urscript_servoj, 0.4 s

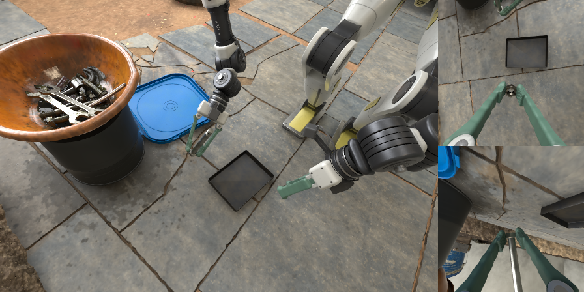R joints 62 35 -109 67 60 -21 43, 507 -309 118, 83 15 -53, -38 85 -36, 23. L joints 37 -3 -28 100 -17 -75 113, 484 -1 231, 17 -30 -94, -92 29 -26, 23. Torso joints 21. Camera 793 -37 747, -47 -29 -83, -62 78 8
servoj([1.0858, 0.6182, -1.9082, 1.1680, 1.0532, -0.3605, 0.7490]) # right
rq_move(208) # right
servoj([0.6544, -0.0511, -0.4831, 1.7490, -0.2902, -1.3115, 1.9791]) # left
rq_move(209) # left
set_torso([0.021])

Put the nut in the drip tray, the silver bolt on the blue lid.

servoj([0.9979, 0.6871, -1.8828, 1.1390, 1.1459, -0.4188, 0.7839]) # right
rq_move(254) # right
servoj([0.6356, -0.0962, -0.4603, 1.6579, -0.2867, -1.2406, 2.0092]) # left
rq_move(253) # left
